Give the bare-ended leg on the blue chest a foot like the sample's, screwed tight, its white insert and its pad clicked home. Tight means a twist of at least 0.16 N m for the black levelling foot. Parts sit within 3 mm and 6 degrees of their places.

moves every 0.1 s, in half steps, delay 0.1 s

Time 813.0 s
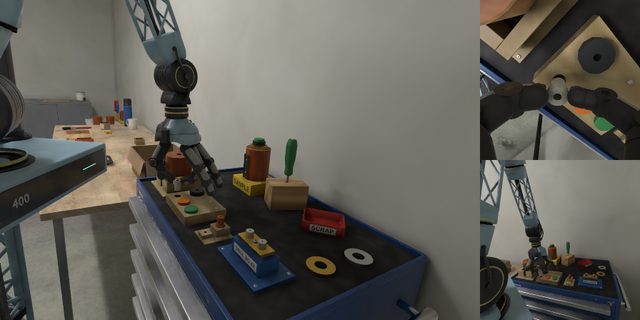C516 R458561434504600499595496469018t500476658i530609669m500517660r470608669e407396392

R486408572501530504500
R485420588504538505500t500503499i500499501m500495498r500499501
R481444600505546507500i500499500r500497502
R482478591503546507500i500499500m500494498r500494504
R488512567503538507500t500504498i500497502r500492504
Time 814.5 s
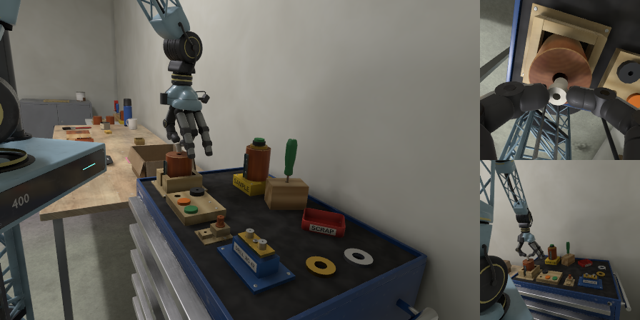C516 R453548461498600502570503429016t500477658i530607670m500516660r470607670e404396396

R500510500
R500508500
R500508500i500501499r500501499
R499510498
R499514498497500499500
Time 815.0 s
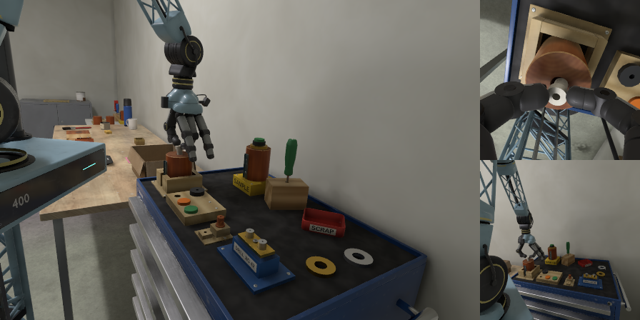C516 R453550461498600503570503429015t500477657i530609668m500515659r470610668e406396397

R501516497t500503499i500498501m500497500r500498501
R501518497497500499500t500504498i500496503r500496503
R500520496497500499500i500494504r500494504
R500516496
Rm500500502
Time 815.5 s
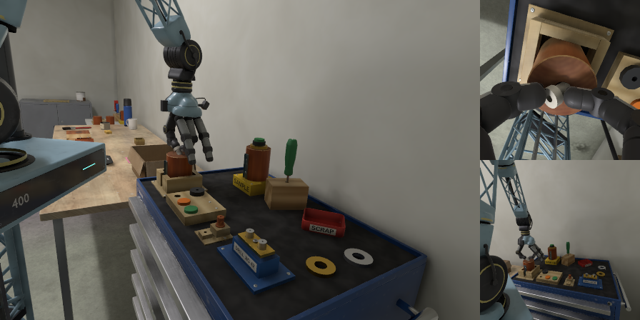C516 R453552462499600501570501429016t500474658i530605671m500513658r470606671e407397399

R502512495
Rt500508497
Rt500507498m500498500
R502506495
R502496495
R501486497
R501478497m500497500
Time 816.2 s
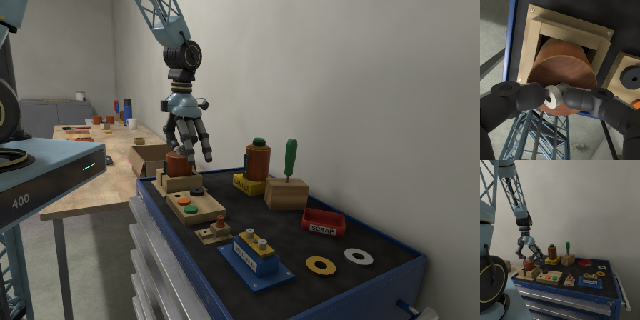C516 R453552462499600500570501429016t500474658i530604672m500513658r470604672e406397399

R500476500i500498501m500496499r500498501
R499476503i500496502r500495502
R499480503t500504498i500495503m500495498r500494503
Rt500505498i500494503m500495498r500494503
Ri500495502r500496502
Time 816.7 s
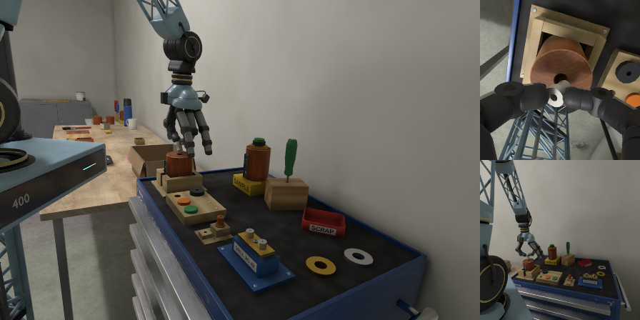C516 R453546462499600500570501429013t500477658i530600674m500513658r470599674e403396396

hold
hold
Ri500499500r500498501
R500496500503504501500
R502488499507510502500
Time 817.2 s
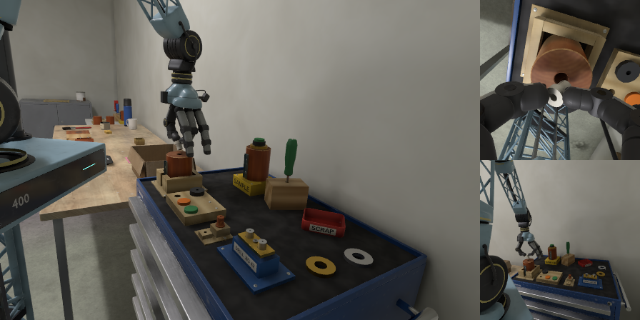C516 R453546462498600501569502428012t500477659i530595676m500513658r470595676e403396396

R502484495515516505500
R502486493522524506500
R502492493528530511500
R501500491531534514500
R503506490532534515500
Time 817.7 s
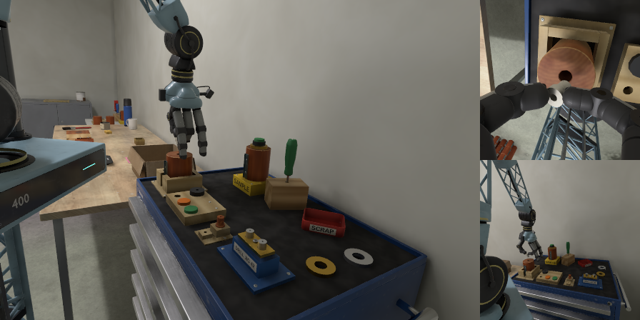C516 R453543461493597522551522417012t500477659i530595676m500513658r470595676e399394389

R501508491530532516500
R502510495526528516500
R503508497520524512500
R503508497514516509500
R499506498511510506500
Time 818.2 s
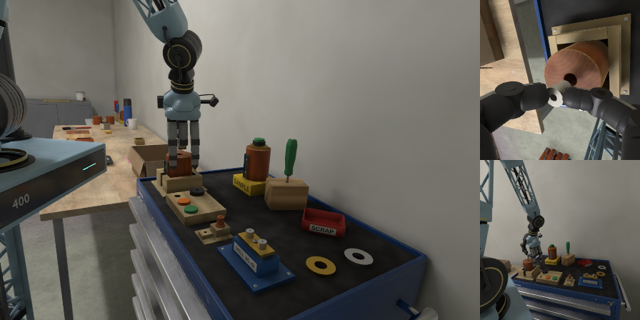C516 R453545460490589544526545414012t500477659i530595676m500513658r470595676e402394386

R499506498507506506500
R499506498504506505500
R500506500503504503500
R500504500
hold
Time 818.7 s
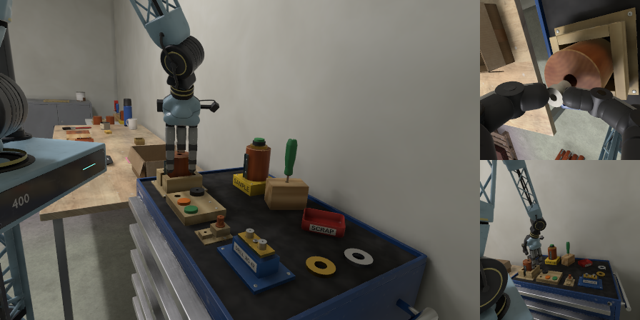C516 R453547460489587548521549415012t500477659i530595676m500513658r470595676e404395386

hold
R500506500
R503510501
R503512501
R503510501
R500510500
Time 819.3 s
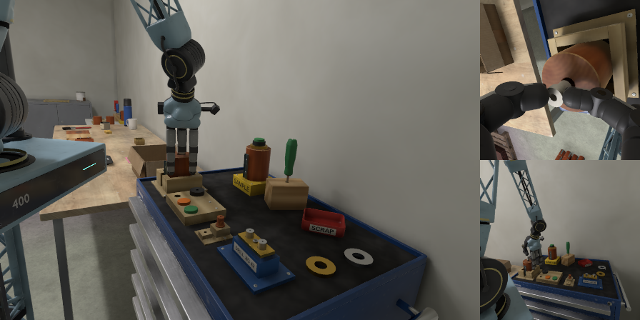C516 R454549460489587548521549415012t500477659i530595676m500513658r470595676e407395387

R500508500
R499508498
R499510498
R499512498502500499500
R498512501
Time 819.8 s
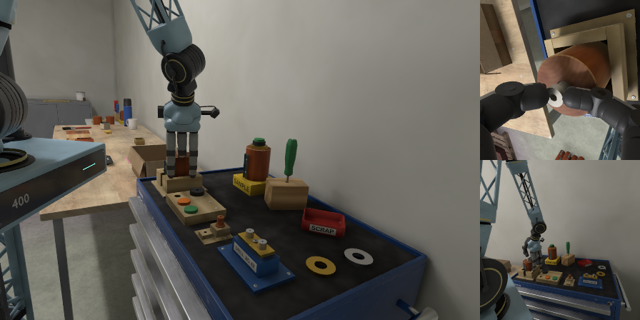C516 R454551460489587548521549415012t500477659i530595676m500512658r470595676e409396388

R498512501
hold
R499510503
hold
Rt500505498m500499500
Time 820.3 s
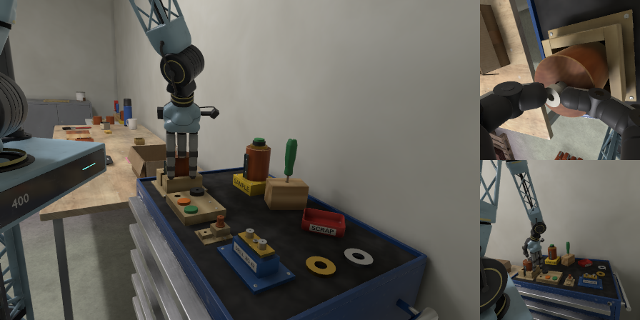C516 R454551460490588547522548415012t500475659i530595676m500511657r470595676e409396388

R499506503t500502499m500500499
R499504503t500499500m500501500
R499500503
R499498503t500499500m500502501
R499496503t500498500m500503501
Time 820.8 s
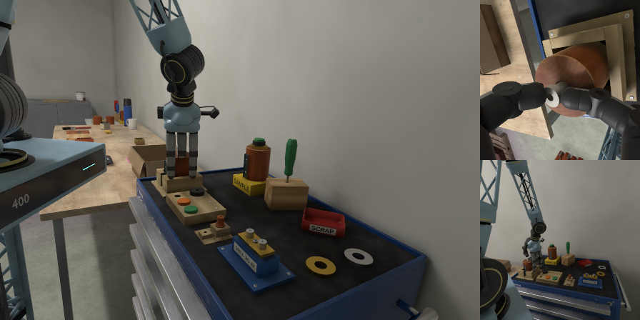C516 R454551460489587548521549415014t500475659i530595676m500511657r470595676e408396388

R499492503500500500500t500496500i500502499m500505501r500502499
R499482503490500497500t500494499i500511495m500511501r500511494
R497476503481500495500t500494499i500516491m500513501r500519489
R495480504474500495500t500497499i500521488m500511502r500520488
R498486505472500494500t500500499i500519487r500518488
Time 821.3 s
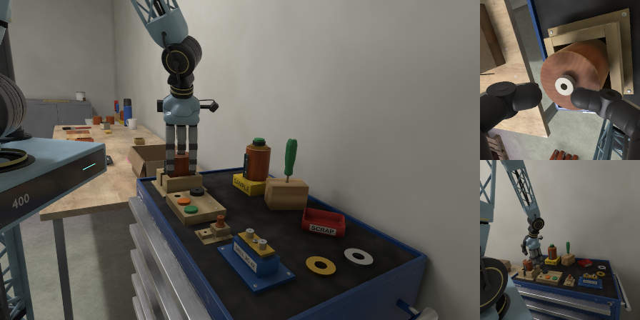C516 R453547460491592537523538410032t500469658i530610668m500524659r470611667e402394388

R500492506469500493500r500511492
R498494507467500492500i500506494r500508494
R496496506465500492500t500501500i500505496r500505496
R496500506465500492500
R498502505469500493500
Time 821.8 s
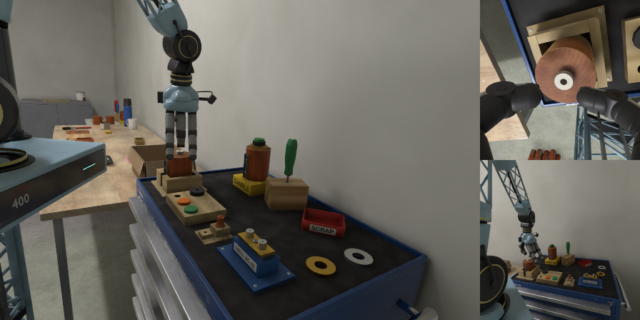C516 R453546461498600509524509403034t500470657i530621661m500527660r470625657e401395394

R499502503481500495500i500505496
hold
R499500498i500502498
hold
R500502504t500501500m500499500
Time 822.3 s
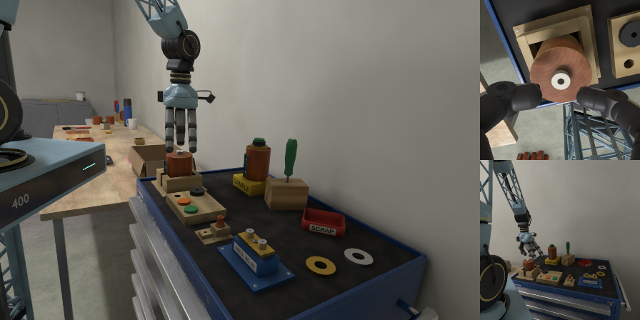C516 R453546462500600500524500403034t500470657i530625657m500527660r470625657e402396397

R495514519t500502500i500499501m500497499r500499501
R489530537t500501500i500500499m500499500r500500499
R492532533i500500499
R495522515i500501499
R499516498r500505496
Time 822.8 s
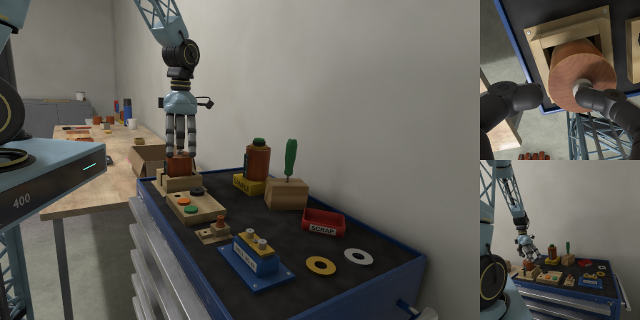C516 R451552468500600500524500403031t500471658i530624657m500525660r470620661e406398403

R499520496r500505496
R500526500m500502502
R498528501m500503504
R498530501501500502500m500502504
R499530503
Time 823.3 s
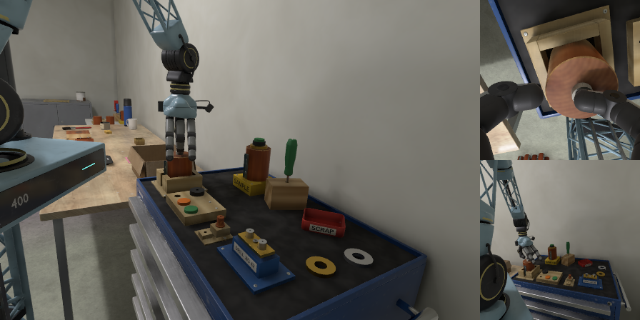C516 R451554466500600498524498403029t500471658i530625656m500523652r470625657e407398405

Rm500502508
R498522505m500503510
R497512503m500503511
R497500503m500503512
R499488503m500503511
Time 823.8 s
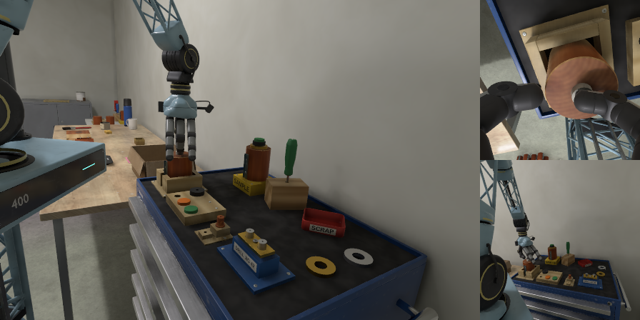C516 R451553467501600498524498403029t500471658i530625656m500524656r470625657e407398405

R498478501m500505511
R498474501m500507509
R500474500
R502482499m500499496
hold
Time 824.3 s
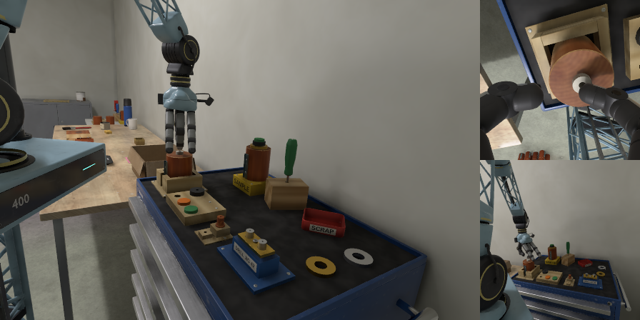C516 R451547467500600500524500403035t500471657i530625656m500530667r470625657e404397401

Rm500497494
Rm500498497
R499498498m500500498
R509488490500506500500t500496500m500504499
R523478476500512500500t500493501m500508500
R545478450498516501500t500490505m500510505
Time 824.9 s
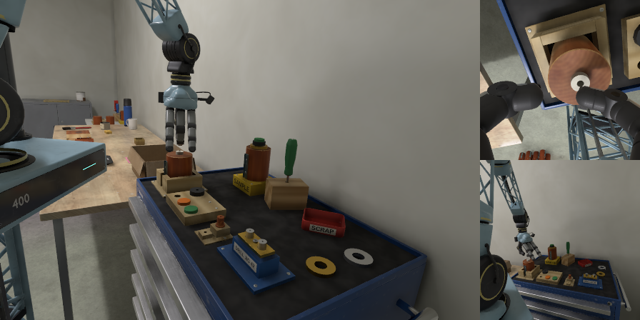C516 R452546466500600500521500402035t500470658i530625656m500528660r470625657e403396399

R564488427498516501500m500508505
R578498415498514501500
R582506409498512501500
R582510408497512499500
R581512406499512498500
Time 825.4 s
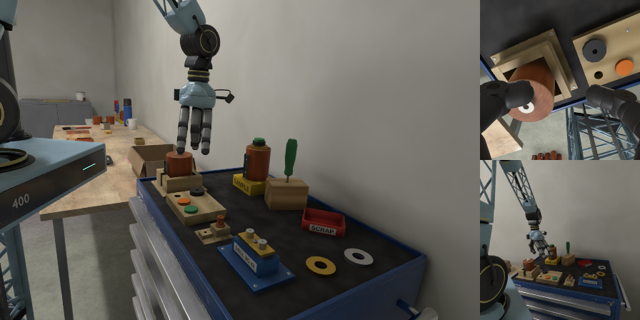C516 R471544446499600499508499400053t500461663i530625656m500537665r470625657e407396394

R581514406499510498500
R584516407497508499500
R584518409497508499500
R582518409499508498500
R579518406499510498500
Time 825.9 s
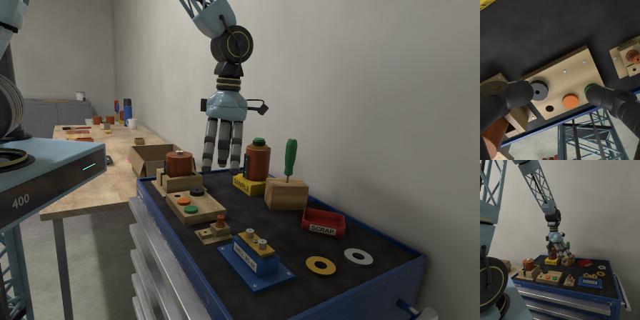C516 R495549419499600499499499400053t500461663i530625656m500537665r470625657e418399391

R582518408497510499500
R582520409497508499500
R581522410497508499500
R580524408499510498500
R580526408499510498500
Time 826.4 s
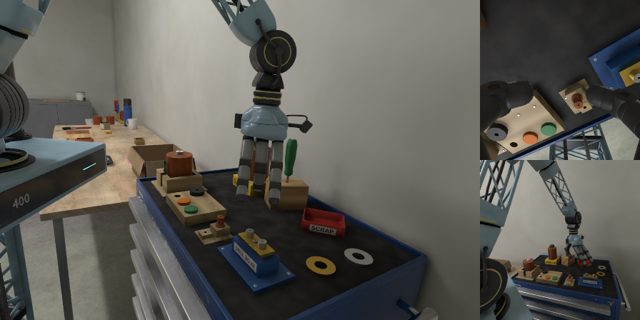C516 R515554397498600498492498400053t500461663i530625656m500537665r470625657e435405388

R581530410497512499500
R579532411497512499500
R575538417499514498500
R569542423499516496500
R551544443497516497500e555538481
